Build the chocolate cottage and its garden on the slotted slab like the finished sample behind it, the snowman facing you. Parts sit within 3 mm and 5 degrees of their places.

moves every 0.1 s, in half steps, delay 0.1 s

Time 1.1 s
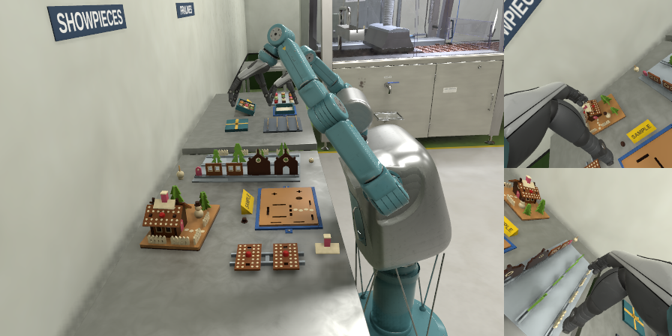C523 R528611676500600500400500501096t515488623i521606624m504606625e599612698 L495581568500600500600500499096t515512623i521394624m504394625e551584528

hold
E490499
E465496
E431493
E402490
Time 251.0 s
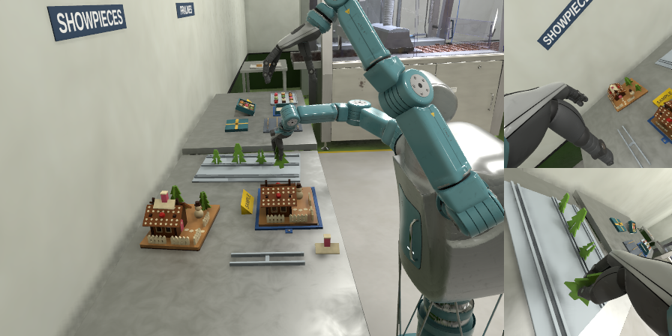C523 R520663644507600495457507590001t515539624i520556626m504555625e601615635 L523553506494600500600506496096t515512623i521394624m504394625e587561475

R486502439493460497500e500492500
R486500439493460497500
R486502439495460497500
R486502439495460497500
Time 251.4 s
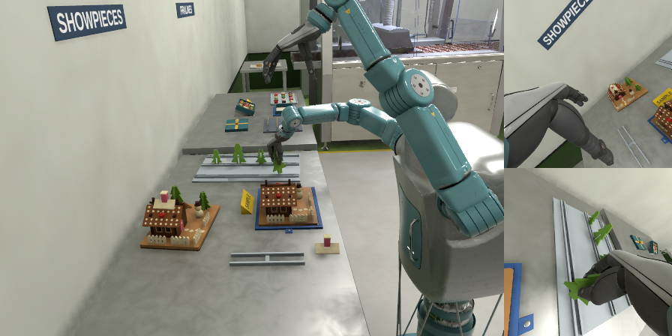C523 R517663631511599494434512574001t515539624i521555625m504555625e600614635 L523553505494600500600506496096t515512623i521394624m504394625e587561475

R486502439493460497500
R486500439493462497500
R486502439493462497500
R486502439495460497500
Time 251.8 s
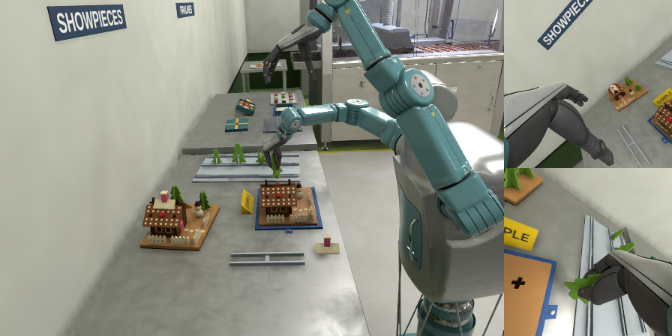C523 R515663618515599494416516552001t515539624i521555625m504555625e598614634 L523553506494600500600506496096t515512623i521394624m504394625e587561475

R486502439495460497500
R486502437493460497500e476490488
R486502439493462495500 Le498500498
R487500441495462497500
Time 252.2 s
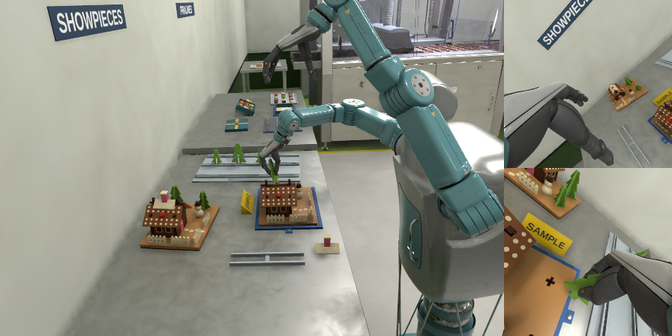C523 R512664604520598495405520522001t515539624i521555625m504555625e592613631 L523553506494600500600506496096t515512623i521394624m504394625e587561475

R487504443495464497500
R488508451495470497500
R492510463496476499500
R496510476498484498500
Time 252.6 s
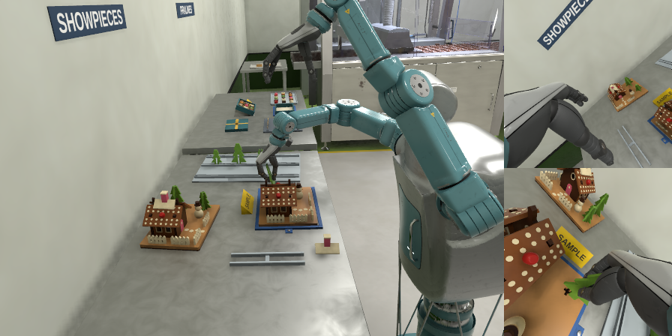C523 R509665594523597497403523500001t515539624i521555625m504555625e587613628 L523553505494600500600506496096t515512623i521394624m504394625e587561475

R498510488
R497506496498498500500
R500504500
hold
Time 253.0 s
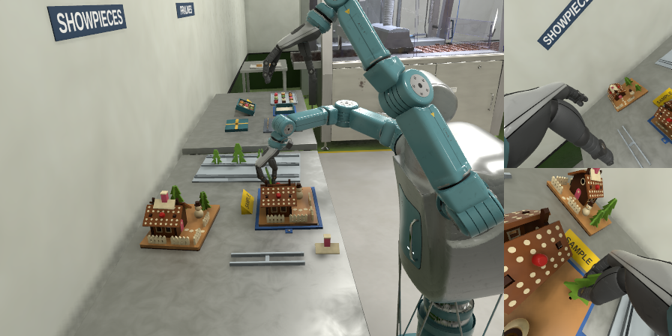C523 R509666592523597497403523496001t515539624i521555625m504555625e586614628 L523553505494600500600506496096t515512623i521394624m504394625e587561475

hold
hold
R498502500504502501500
R496504499509504503500
R496504499
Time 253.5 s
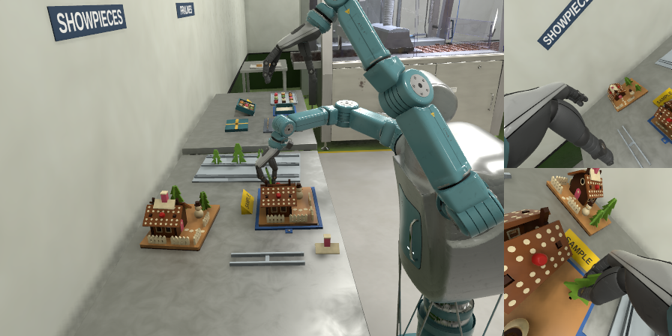C523 R509667593523597498403522497001t515539624i521555625m504555625e586614628 L523553506494600500600506496096t515512623i521394624m504394625e587561475

R494506499504502499500
R496506501502500502500
R500506500501500506500
R508504501500500514500
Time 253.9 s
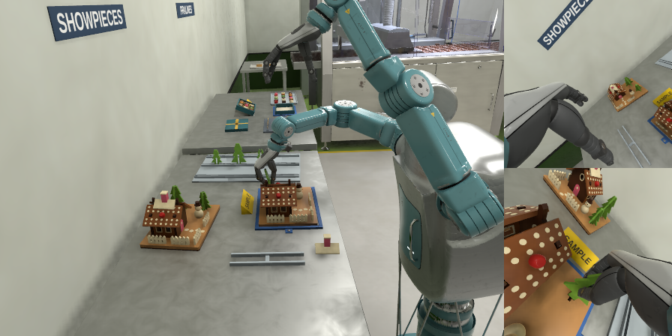C523 R508668592522598501402522499001t515539624i521555625m504555625e585614627 L523553506494600500600506496096t515512623i521394624m504394625e587561475

R512502500500500522500
R514502500500500522500
R512502500501500518500
R506502499500500510500
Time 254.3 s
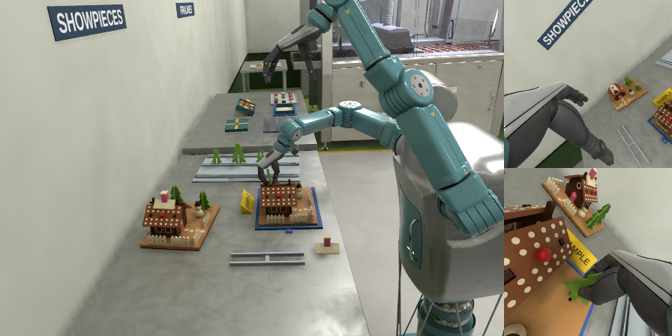C523 R509669592509600501400509499001t515539624i521555625m504555625e591616631 L523553506494600500600506496096t515512623i521394624m504394625e587561475

hold
R500500500
hold
hold
